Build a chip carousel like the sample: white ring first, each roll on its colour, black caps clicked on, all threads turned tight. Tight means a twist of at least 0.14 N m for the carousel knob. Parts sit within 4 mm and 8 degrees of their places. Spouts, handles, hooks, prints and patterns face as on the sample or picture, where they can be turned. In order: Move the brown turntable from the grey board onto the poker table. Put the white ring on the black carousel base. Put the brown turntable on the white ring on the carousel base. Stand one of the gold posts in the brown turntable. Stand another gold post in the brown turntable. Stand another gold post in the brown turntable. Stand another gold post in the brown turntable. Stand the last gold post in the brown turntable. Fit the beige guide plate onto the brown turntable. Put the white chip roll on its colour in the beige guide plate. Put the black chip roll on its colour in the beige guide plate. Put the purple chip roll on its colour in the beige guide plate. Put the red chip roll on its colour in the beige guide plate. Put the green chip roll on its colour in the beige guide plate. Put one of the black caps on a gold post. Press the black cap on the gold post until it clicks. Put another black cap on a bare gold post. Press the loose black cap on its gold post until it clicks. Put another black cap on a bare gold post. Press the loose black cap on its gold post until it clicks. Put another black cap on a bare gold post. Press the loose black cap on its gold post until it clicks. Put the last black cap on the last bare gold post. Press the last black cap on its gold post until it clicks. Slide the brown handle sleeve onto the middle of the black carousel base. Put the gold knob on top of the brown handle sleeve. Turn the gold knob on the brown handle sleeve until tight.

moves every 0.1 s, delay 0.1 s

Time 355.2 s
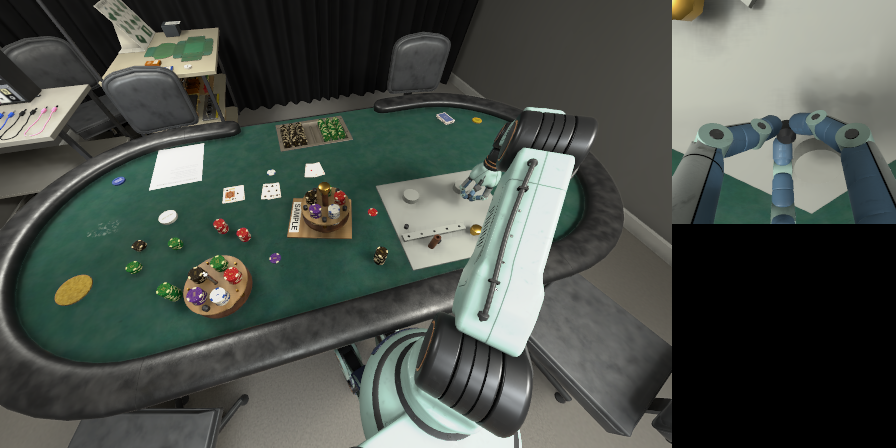C556 R629662392500600500466500594010t500489645i512507646m487506646e586560328

hold
R496488499
R489478496
R475475489
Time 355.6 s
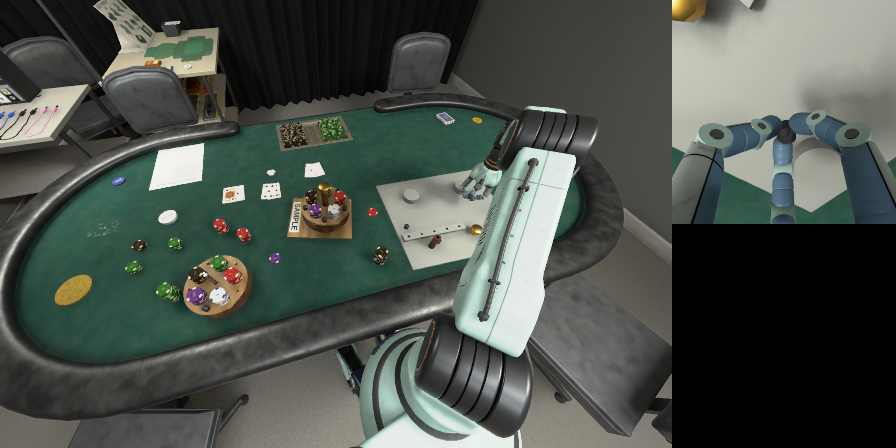C556 R628659391500600500466500594010t500489645i512507646m487506645e584556327

R462480482500501500500
R454487478
R450493477499501500500
R449497477499501500500
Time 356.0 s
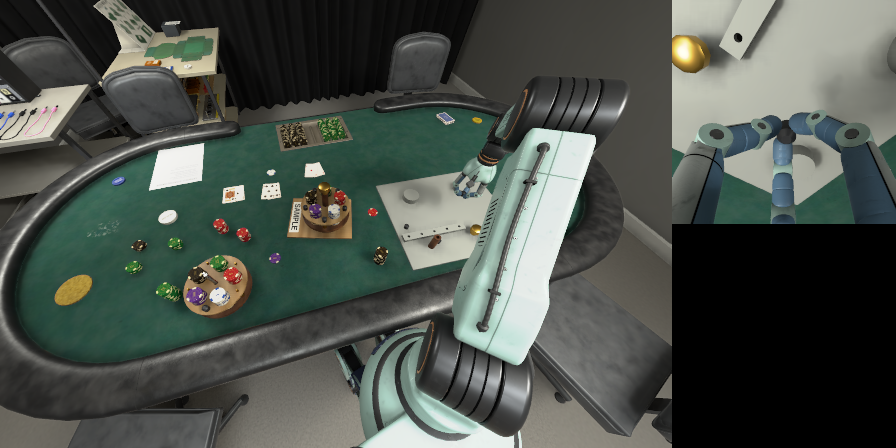C556 R611652384500600500467500594010t500489645i512507646m487506645e572540321

R449498476
R449498476499501500500i477489485m523491486
R449498476
R449498477499501501500
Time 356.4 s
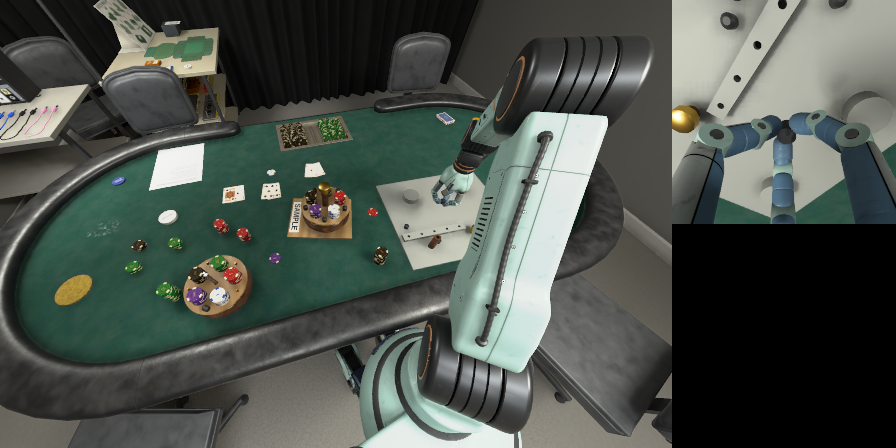C556 R592651375501600500468501595010t500489645i512507646m487506646e563532316

R451498477500502501500
R450498477
R448497476499501500500
R448497476
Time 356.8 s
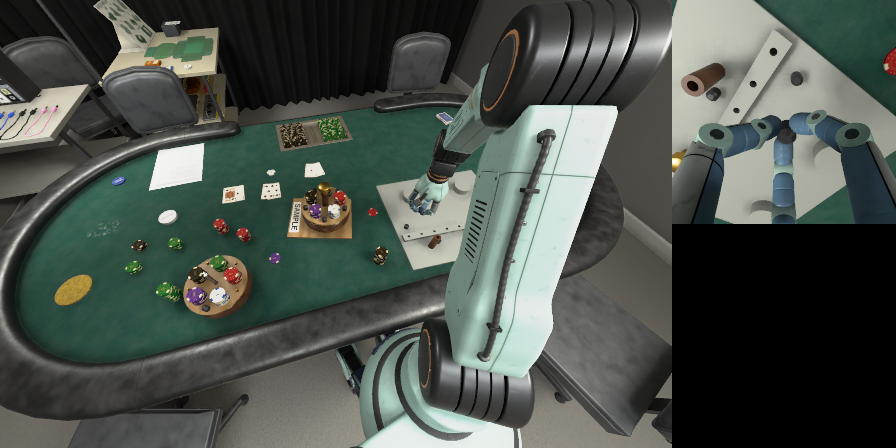C556 R569650364501600500470500595010t500489645i512507646m487507646e551524309

R449498477
R449498477500501501500
R450498476499502501500
R449498476
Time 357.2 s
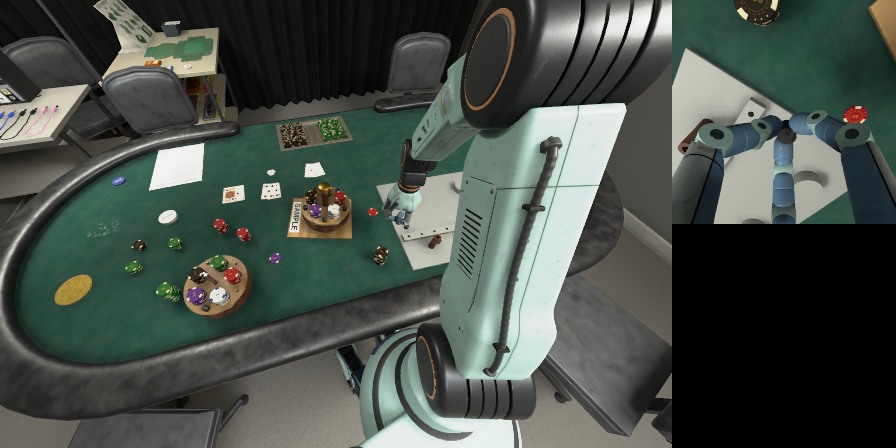C556 R544649353501600499471501596010t500490645i512507646m487507646e540518299

R450498477499501500500
R449498477
R448498477500501501500
R449498477500501501500
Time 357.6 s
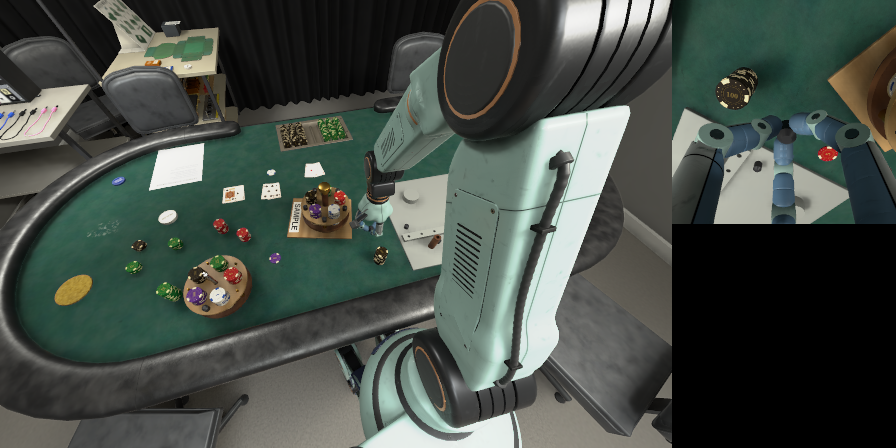C556 R522648343502600499473502596010t500490645i512507646m487507646e532516293

R449498476
R449498476499501500500
R448499476499502500500i477490486m523491486
R448499477
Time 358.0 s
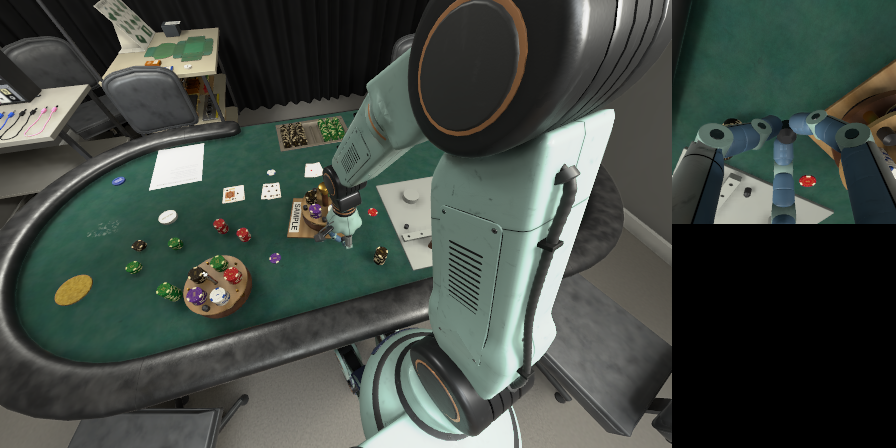C556 R500647332502600499474502597010t500490645i512507646m487507646e525516290

R449498477
R449498477500501501500
R449499477t500514491m522491486
R448499477499501501500
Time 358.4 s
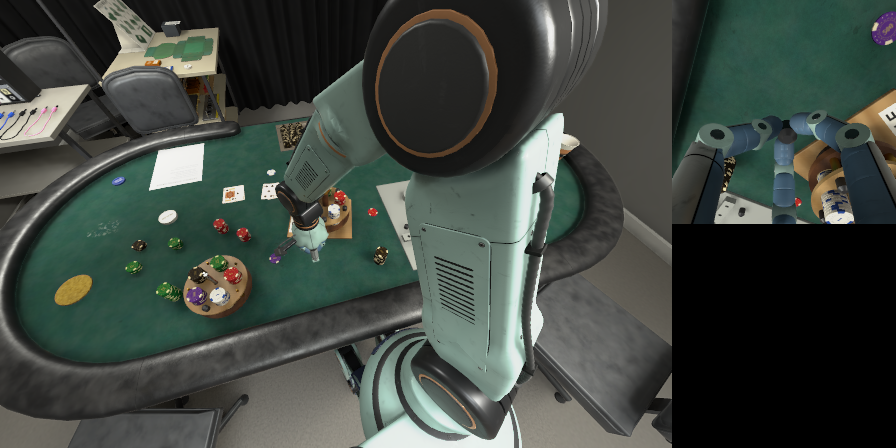C556 R478647322502600499476502597010t500490645i513507646m488507646e517517288

R448498477499501501500
R449498477499501500500i476490484m522490486
R449499476499501500500t500515491i474489483m523489485
R450499477t500516491i474488482m524489484
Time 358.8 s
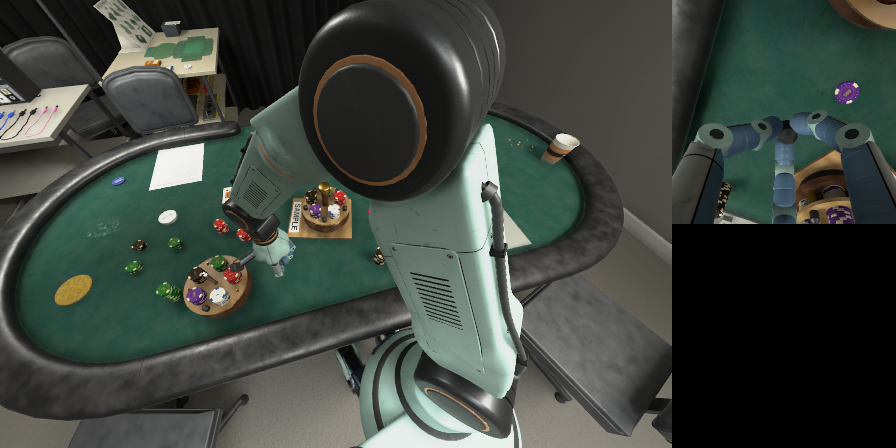C556 R458646313503600498477503597010t500490645i513507646m488508646e508520286

R451499478500501501500i473488482
R456500479
R465501483499501501500i474489483
R475503489
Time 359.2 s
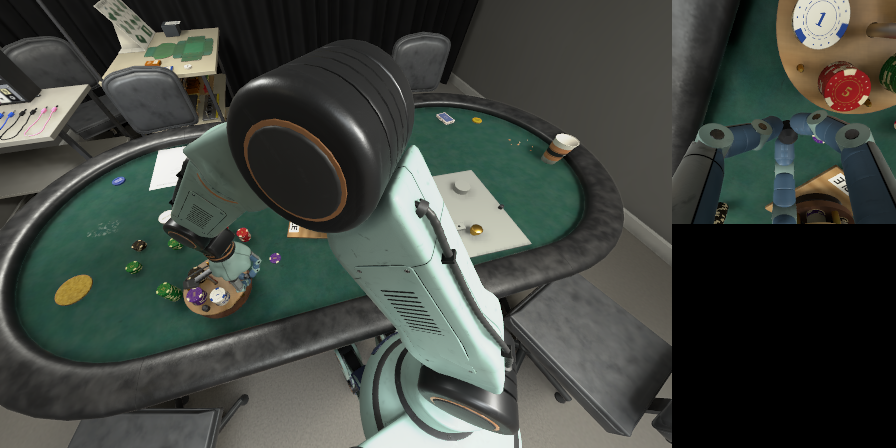C556 R436645303503600498479503598010t500490645i512508646m488508646e495527283

R483505493
R492504496t500514491i475489483m523490485
hold
hold
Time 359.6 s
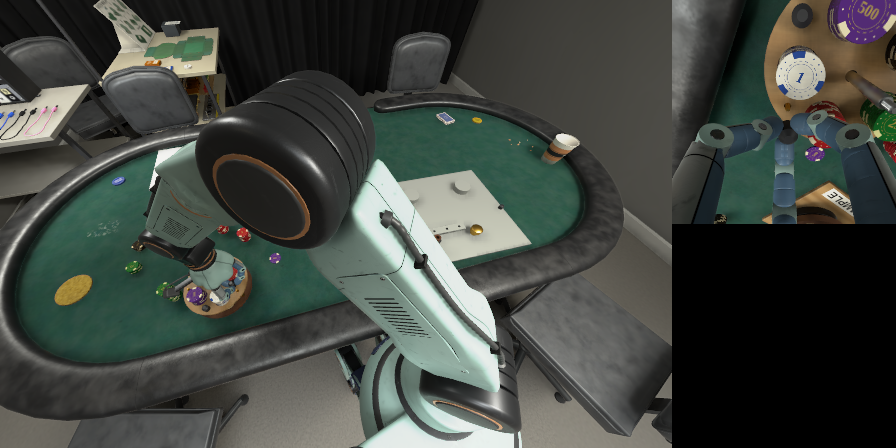C556 R430647300502600497479503598010t500490645i512508646m488508646e492530283

hold
R500505499502506502500t500515491i473488481m525489483
R500511498504511503500
R500514498503509502500
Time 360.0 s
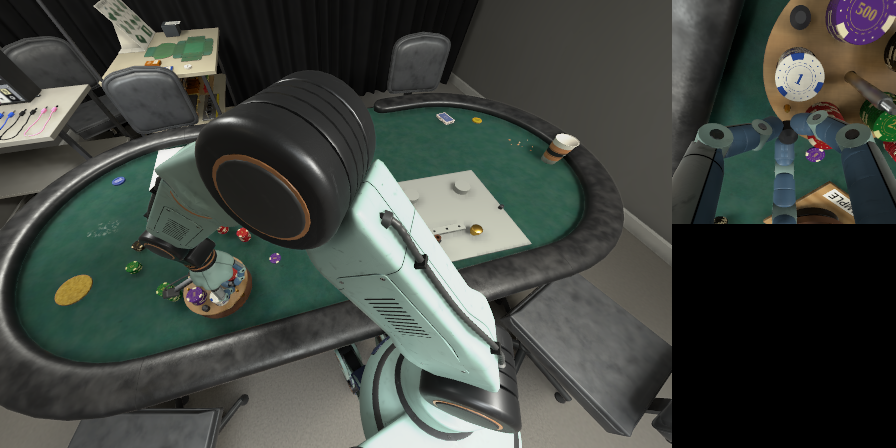C556 R430649300500600499485501599010t500491644i512508646m488508646e492529282

R500514499502504501500
R500513500
R500510500500501500500
R500509501
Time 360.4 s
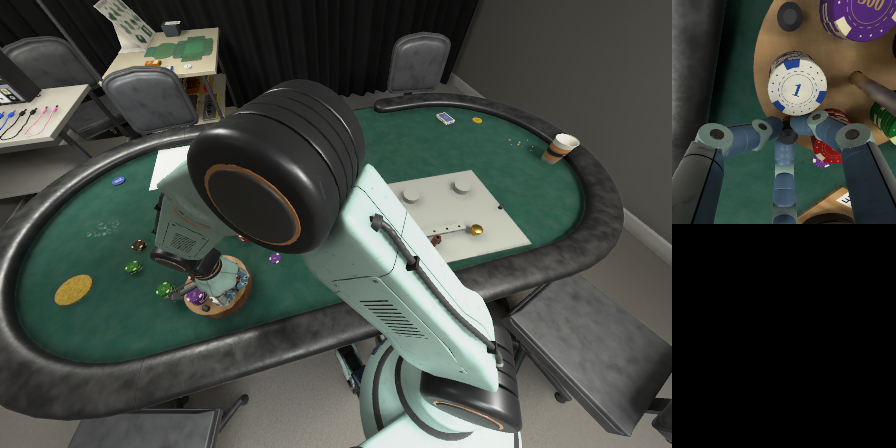C556 R429654300499600501491498600010t500491644i512508646m488508646e489532283

R500508501
hold
hold
Rt500512493i479491487m521491487
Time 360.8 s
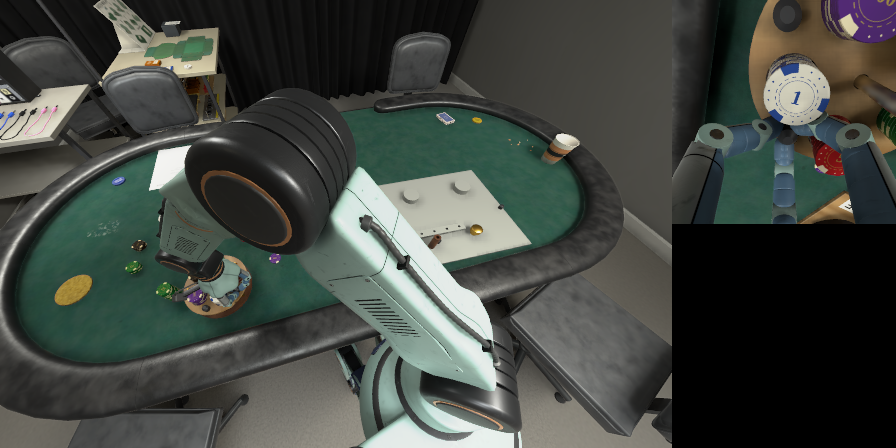C556 R429656300499600501492499600010t500490644i512508646m487508646e489533283

Rt500504498i492497496m508497496
Rt500499500i501500500m499500500
Rt500497500i502501500m498501500
Rt500495500i504502500m496502500
Rt500491500i506503500m494503500
Rt500491502i507504501m493504501
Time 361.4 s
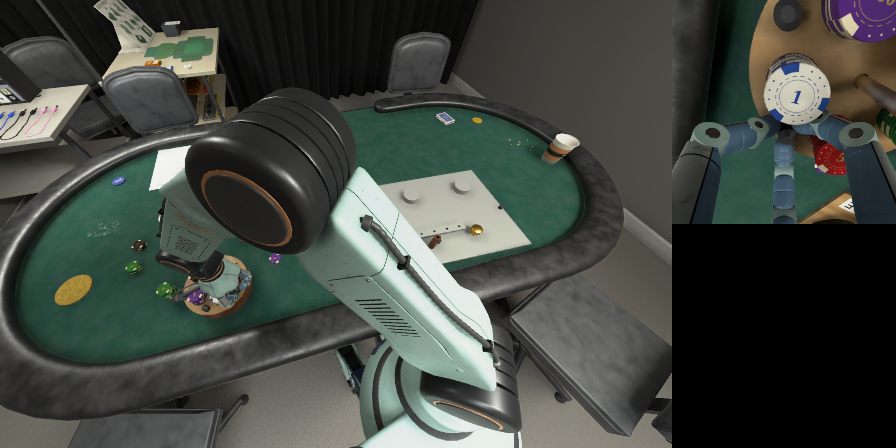C556 R429657300499600501492499600017t500486645i515509646m485509646e489533283

R500501500i507504501m493504501
R500500500
R499495501t500497501i504502501m496502501
R499489502499500499500i501500501m500500501
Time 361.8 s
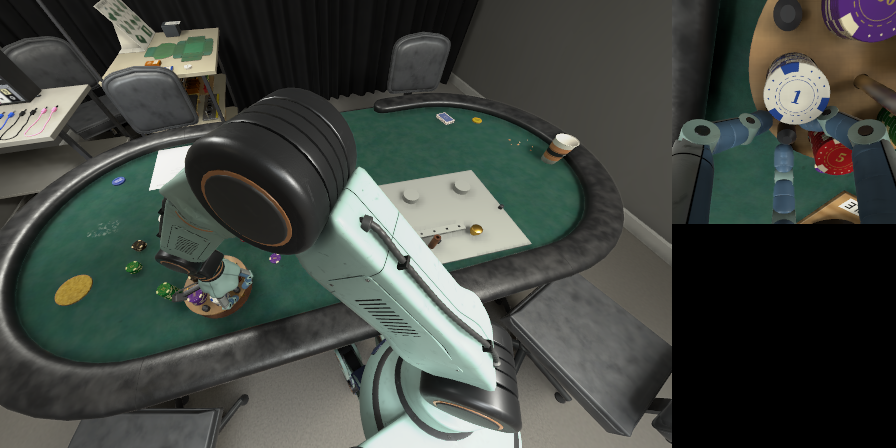C556 R429656300499600501492499600031t500479646i521512646m478513646e489532283

R500487502t500504498i495497498m506497498
R500489501t500510496i487492494m513492494
R499494501t500502500i497498499m503498499
Rt500504499i493496498m506496498
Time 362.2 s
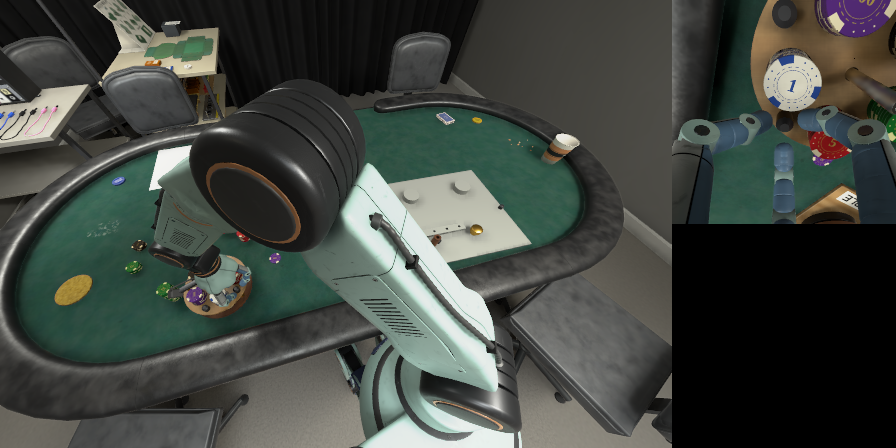C556 R429651300500600500492500600017t500484644i515508643m485509644e491531283

R500500500t500493502i505503503m495503503
Rt500501502i500500503m500500503
Rt500501502i500500503
Rm503499501
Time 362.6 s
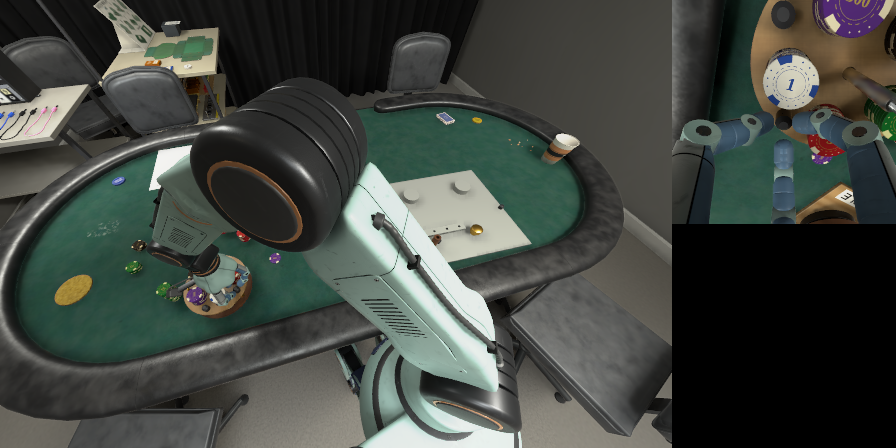C556 R429651301500600500492500600021t500482646i516509646m483509646e491531283

Rt500505500i495497500m505497500
Rt500505500i495497500m505497500
Rt500505500i495497500m505497500
Rt500505500i495497500m505497500
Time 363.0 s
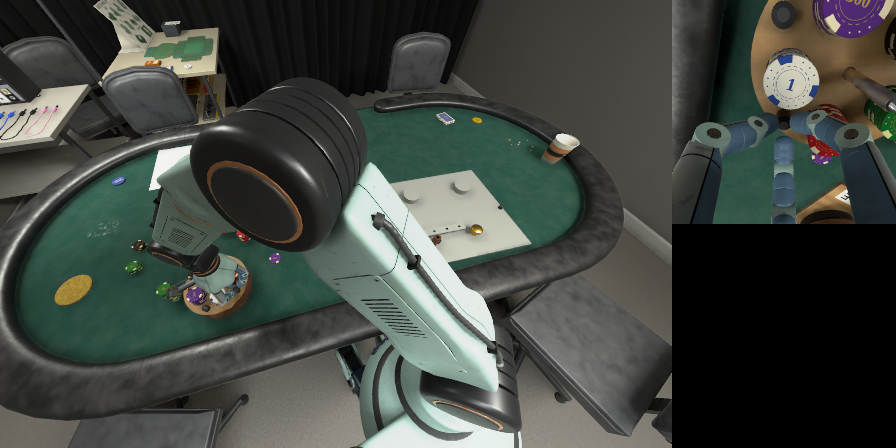C556 R429651301500600500492500600010t500488647i511506647m488507647e491531283

Rt500505500i495497500m505497500
Rt500505500i494497500m505497500
Rt500502500i498499499m502499499
Rt500510495i487493492m512493492
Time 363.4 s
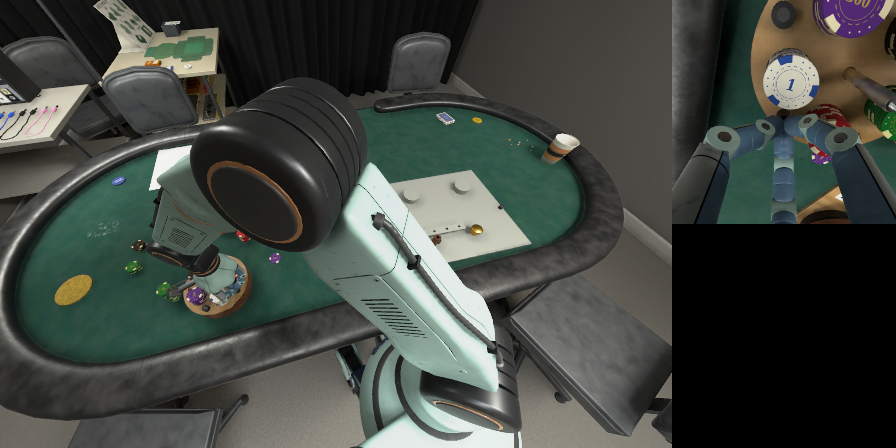C556 R429651301500600500492500600000t500492647i507504648m492504648e491531283

R500505500t500506497i493496496m507496496
R501509500t500505498
R501512500
R501515499t500507497i491495495m509495495
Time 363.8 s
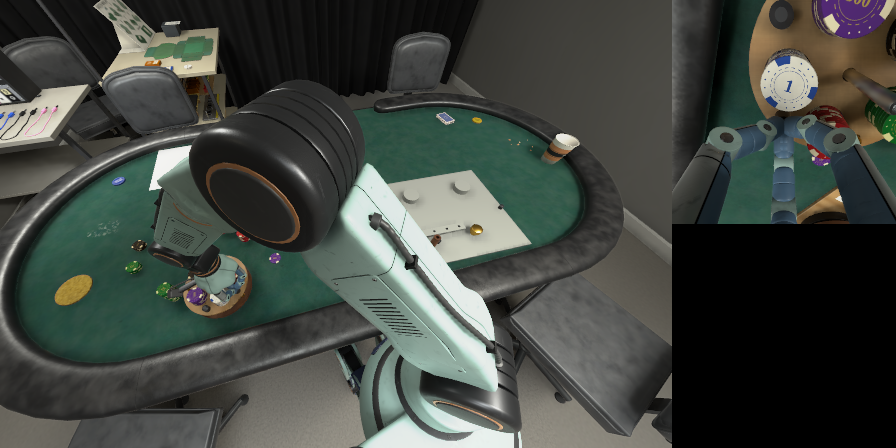C556 R429652301499600501492499600000t500493647i506504647m493504647e490531283

R501518499
R501522499
R501522499
hold
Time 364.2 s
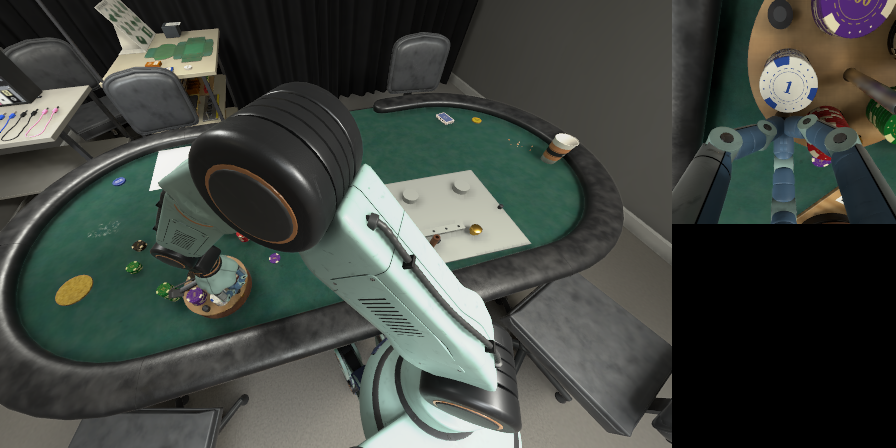C556 R428653301498600501492499600000t500493647i506504647m492504647e489532284

hold
R501510499
R501496500
R505478502t500501498i496497497m504497497
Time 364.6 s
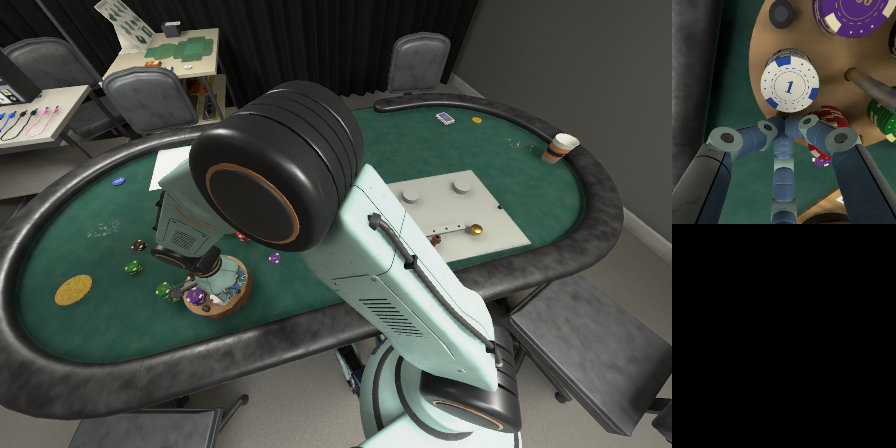C556 R430652301500600501492499600000t500494647i506504647m493504647e491531283

R512462505499499500500t500492499i506503499m495503499
R527466512499495500500t500486500i512506500m489507500
R541481520500492500500t500487500i512507500m489507500
R547494524500490499500m491505501
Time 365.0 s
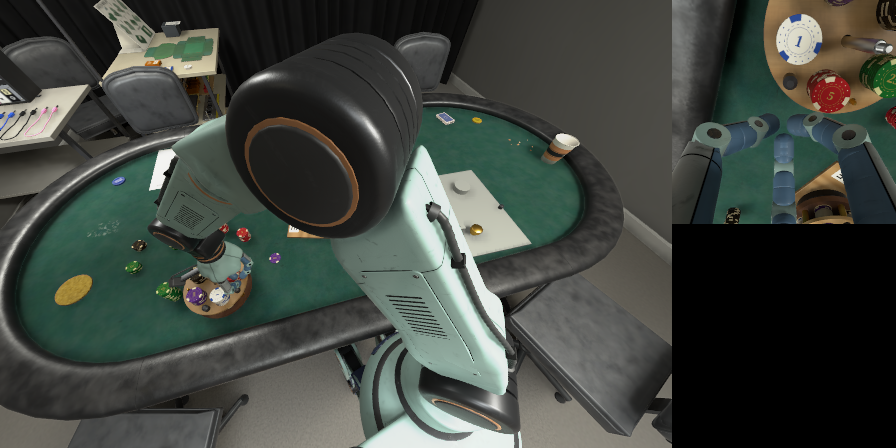C556 R441640306499600500485500599019t500482647i515508646m486509646e503522282

R549501525500488499500
R551505525500487499500
R550506524500488500500
R550505524500488500500
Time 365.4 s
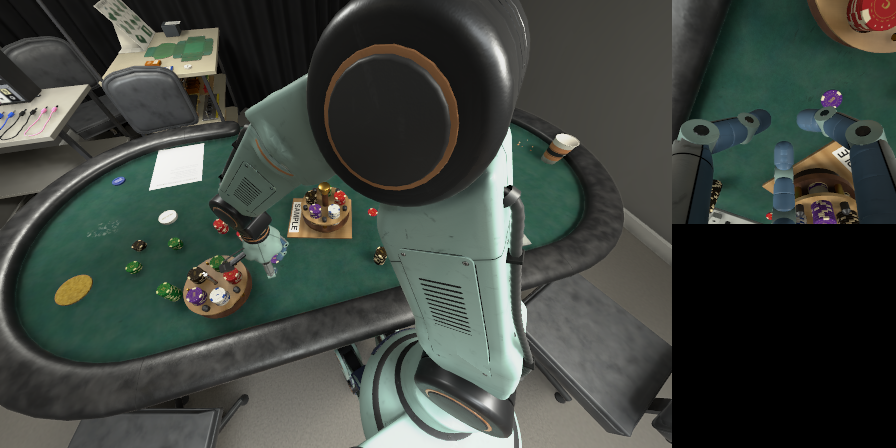C556 R462641316499600500467500595027t500479646i519511646m481511646e514517284

R550505524500488499500
R551505525500487499500
R550505524501488499500
R550505524501488499500
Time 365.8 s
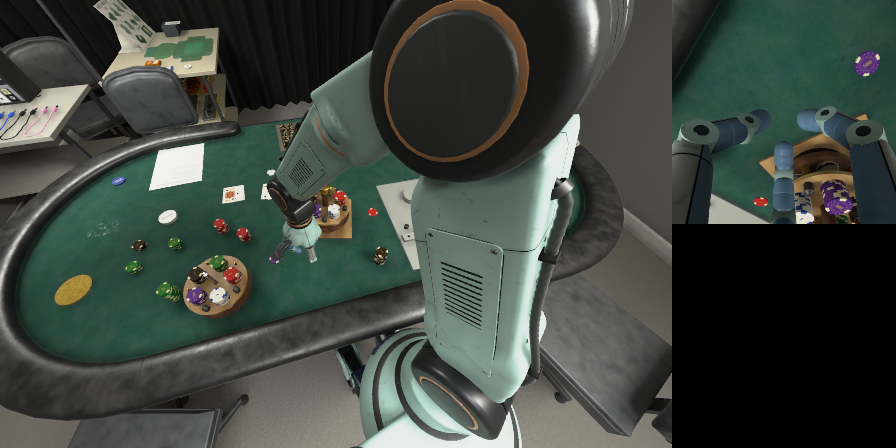C556 R484643326499600500451500587027t500478646i519511646m481511647e523515286

R550506524500487499500
R550506525500487499500
R550505526501488500500
R550505525501488499500
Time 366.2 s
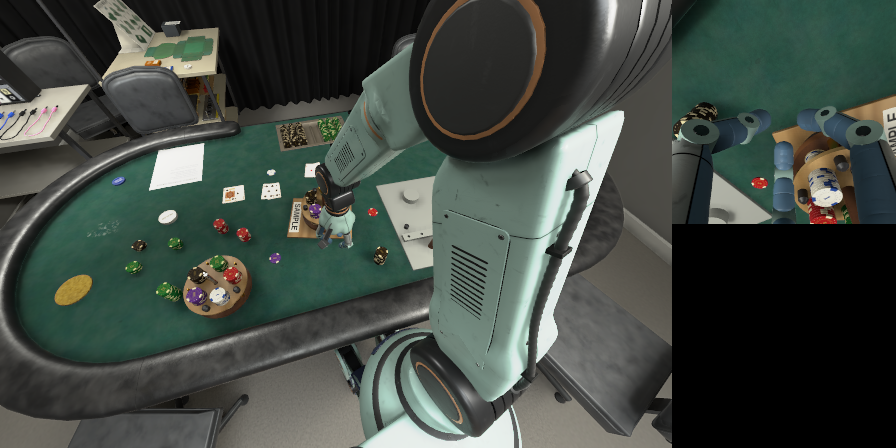C556 R503646335499600500437500578027t500478646i519511646m481511647e528515289

R551506525500487499500
R550506525500487499500
R551506525500488499500
R551506525501488499500
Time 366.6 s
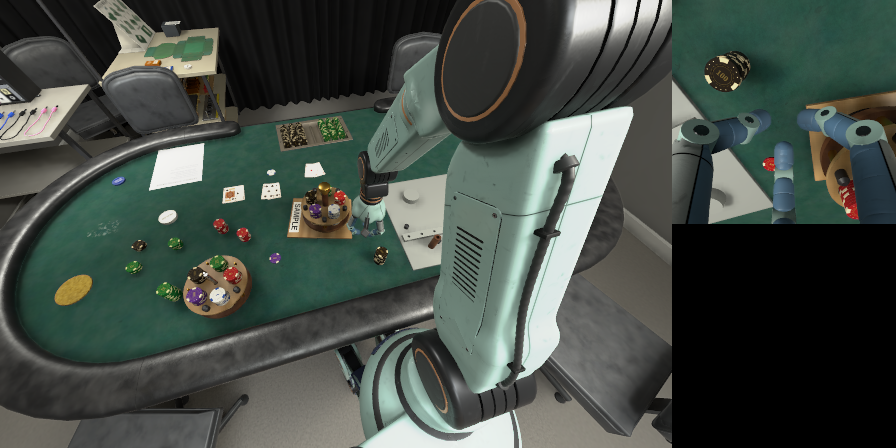C556 R528648347499600499423500563027t500478646i519511646m481511647e535517296

R551506525501487499500
R550505525500487499500
R549506525500488500500
R547509524500488500500
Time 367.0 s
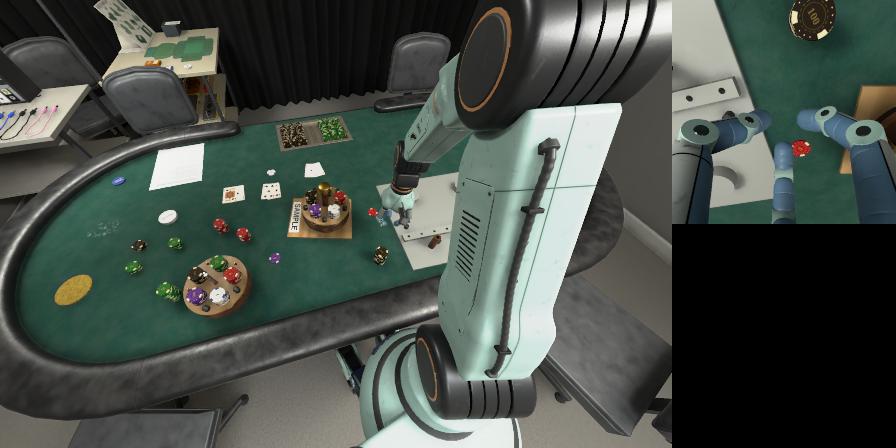C556 R550650357499600499412499548027t500478646i519511646m481511647e543521304

R543513521501489499500
R533517516501493499500
R524521512
R514520507500499499500
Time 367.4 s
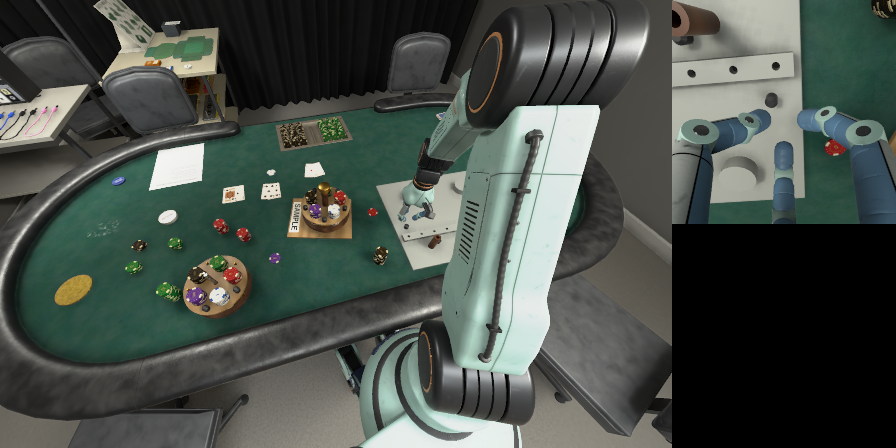C556 R565657365499600500407499538027t500478646i519511646m481511647e551527313

R506516503
R501509501
hold
hold
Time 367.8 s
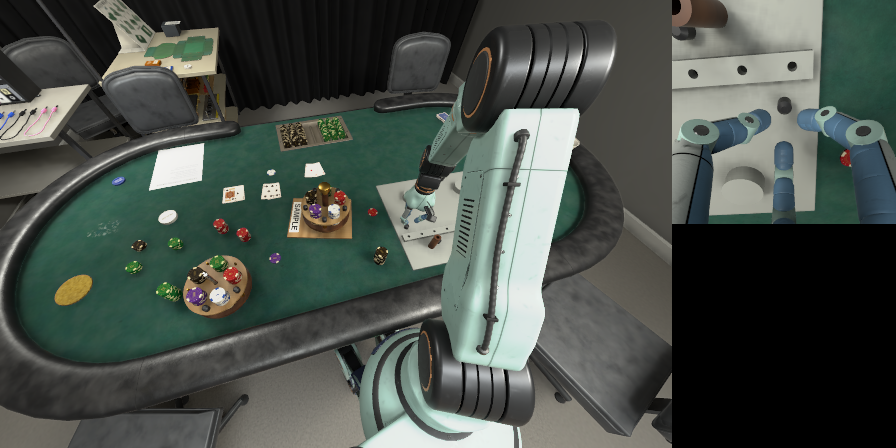C556 R566662365500600500407500537027t500478646i519511646m481511647e552530316

R500500500
R500502500
R500509500
R500517499
R500521499
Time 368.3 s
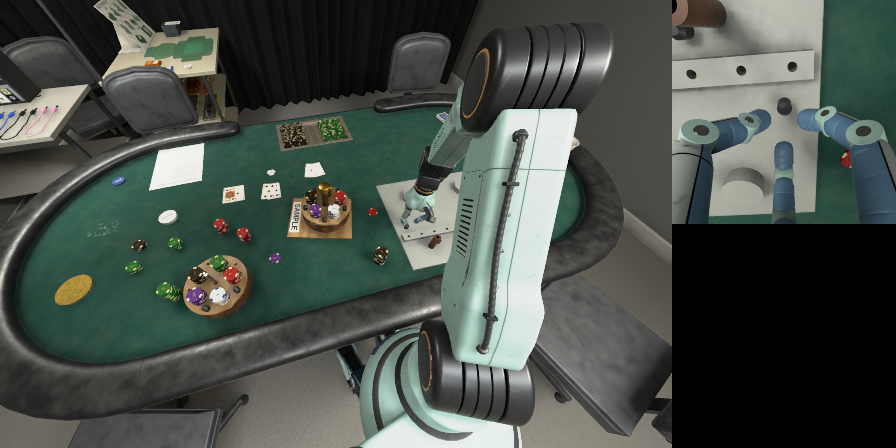C556 R566664365500600500407500537027t500478646i519511646m481511647e552532318

R500520500
R500516500
R500513500
hold
